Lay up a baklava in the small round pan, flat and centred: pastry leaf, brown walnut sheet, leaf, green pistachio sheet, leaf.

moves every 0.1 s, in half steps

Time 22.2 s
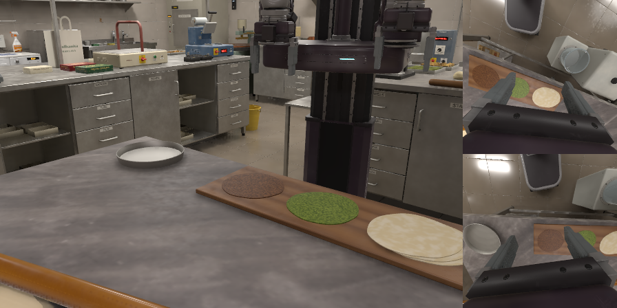C519 R526540523500600501589501455094e531426563 L597533487500600501589500455094e611422528

R499498503 L499498503
B503501505
B510502519
B519505537
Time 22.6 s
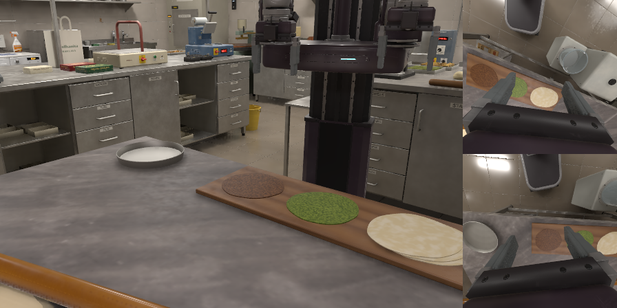C519 R528540519500600501591500458094e531426560 L600533486500600500591500459094e612422527

B528508552
B533510561
R503502492 B535510565
B533509562
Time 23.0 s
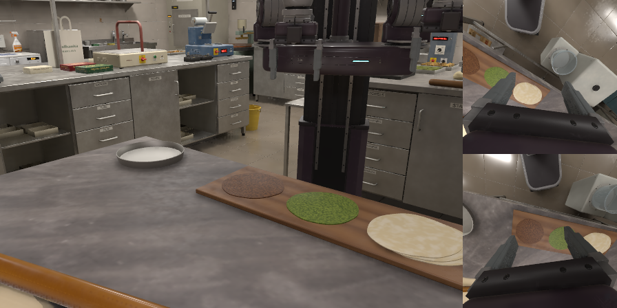C519 R539540495500600501597501475094e535426539 L616533475500600501597501475094e620422520

B528508553
B520506538
L501496510 B511503520
hold
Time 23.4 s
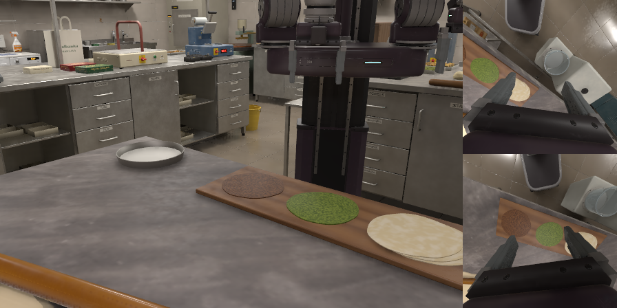C519 R547540484499600501599501484094e539426525 L626533471499600501599501485094e626422516

hold
hold
hold
hold
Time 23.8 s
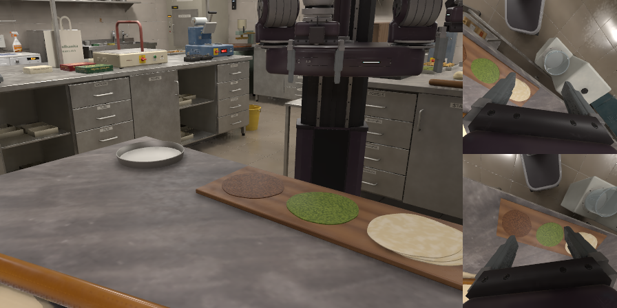C519 R547540485500600501599501484094e539426524 L625533472500600501599500484094e626422515

hold
hold
hold
R506510490500504498495
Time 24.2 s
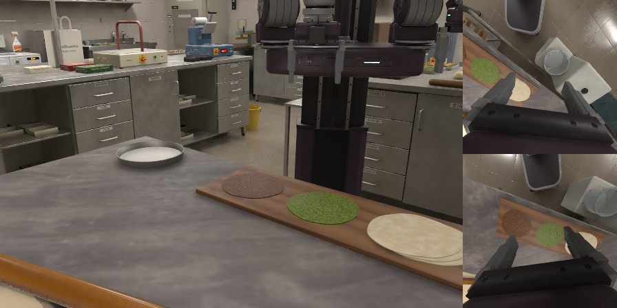C519 R547540484500600501599501483094e539426524 L625533472500600501599501484094e626422515

R512526472500508498484
R521546453498512499500
R528558439497516497489
R531566435497518497500
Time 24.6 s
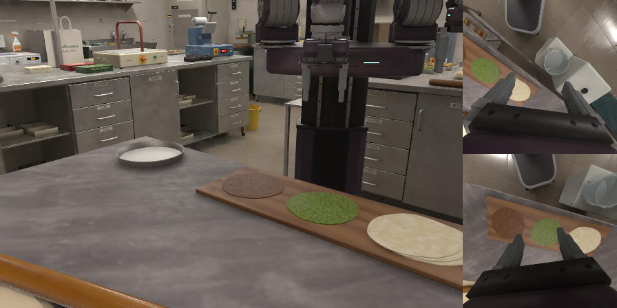C519 R552551474501600501596499474067e542433513 L625533472500600501599500484094e626422515

R533568432497520495488
R533568432497520495500
R533568432495520495489
R532568430495520495500
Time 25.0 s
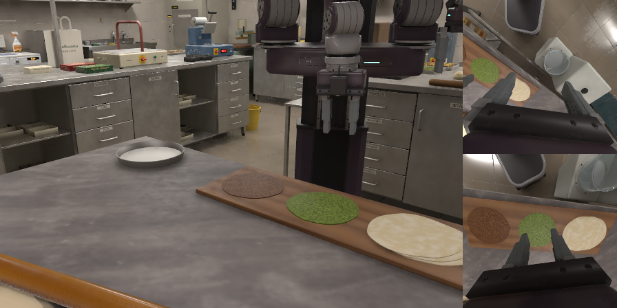C519 R558566459504600499592496460044e547448499 L625533472500600501599500484094e626422515

R532568430495520495488
R532568430495520495500
R533568432495520495500
R531568435495518495500
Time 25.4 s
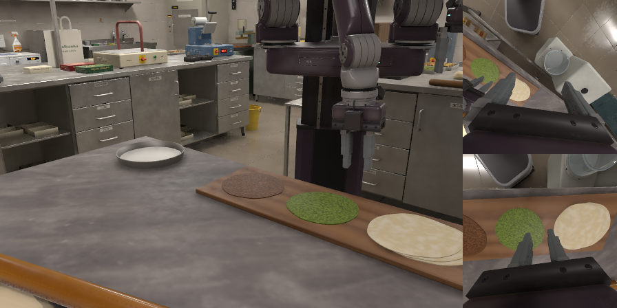C519 R565581445506600497585493447032e551465488 L625533472500600501599500484094e626422515

R528566439495518495500
R524558447495516497500
R521550453495514497497
R515536468497510497497
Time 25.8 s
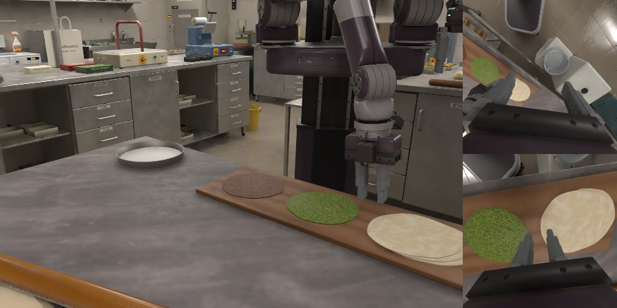C519 R570593434507600495578491438029e553482483 L625533472500600501599500484094e626422516

R510522481497506497500
R506510490
R503504495498502499500
hold
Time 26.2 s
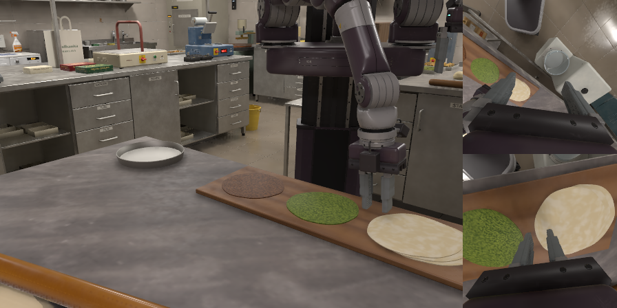C519 R571595431508599494577490437029e554488482 L625533472500600501599501484094e626422516

hold
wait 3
R497496505
hold
hold
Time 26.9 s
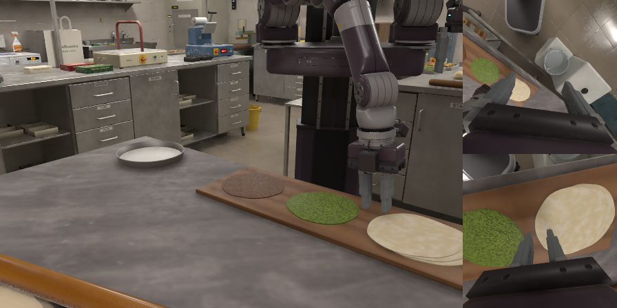C519 R571595432508599493577490437029e554487482 L625533472500600501599501484094e626422515

hold
R498504500
R498514499
R498522499
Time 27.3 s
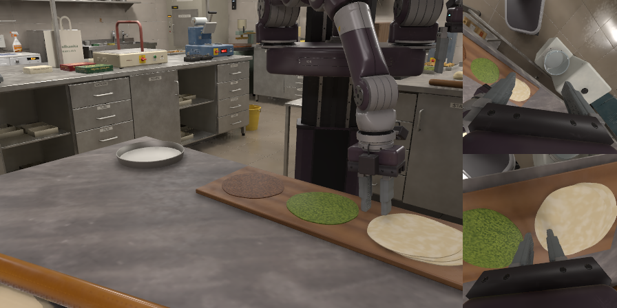C519 R571597431508599494577490437029e554489481 L625533472500600501599501484094e626422515

R498524499
R500518500
R500512502
R500506502
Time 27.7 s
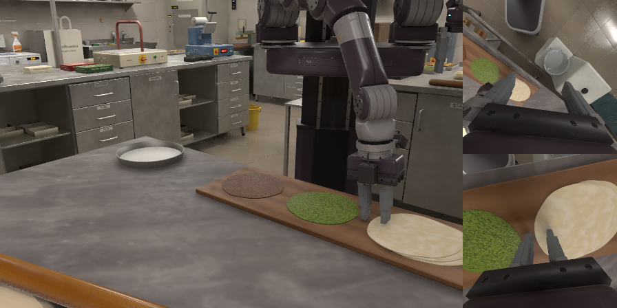C519 R571601431508599494577490437029e554493481 L625533472500600501599501484094e626422515

R499504502
R498504500
R498504500
R500504500
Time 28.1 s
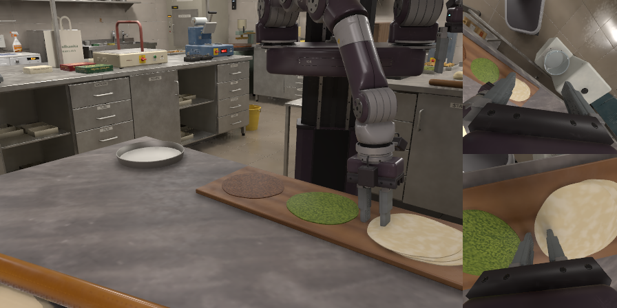C519 R571602431508599494577490437029e554495481 L625533472500600501599501484094e626422515

R500504502
R500506502
hold
hold
hold
